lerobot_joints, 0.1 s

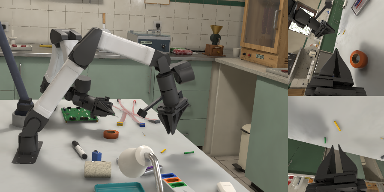R joints 5 34 73 53 85 -36, 529 -270 871, 34 12 -93, -64 76 -14, 15. L joints 63 28 136 -63 118 108, 333 -137 890, 82 -56 -16, -25 -10 -96, 2. Camera 262 -1534 1277, 13 97 -22, 99 -12 6
{"right_j1.pos": 4.9, "right_j2.pos": 33.5, "right_j3.pos": 72.7, "right_j4.pos": 53.4, "right_j5.pos": 85.0, "right_j6.pos": -35.6, "right_grip.pos": 20, "left_j1.pos": 62.9, "left_j2.pos": 28.0, "left_j3.pos": 135.5, "left_j4.pos": -63.3, "left_j5.pos": 118.2, "left_j6.pos": 107.9, "left_grip.pos": 2}

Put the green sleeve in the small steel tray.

{"right_j1.pos": 2.5, "right_j2.pos": 42.9, "right_j3.pos": 59.4, "right_j4.pos": 56.8, "right_j5.pos": 85.5, "right_j6.pos": -25.0, "right_grip.pos": 20, "left_j1.pos": 62.9, "left_j2.pos": 28.0, "left_j3.pos": 135.5, "left_j4.pos": -63.3, "left_j5.pos": 118.2, "left_j6.pos": 107.9, "left_grip.pos": 0}
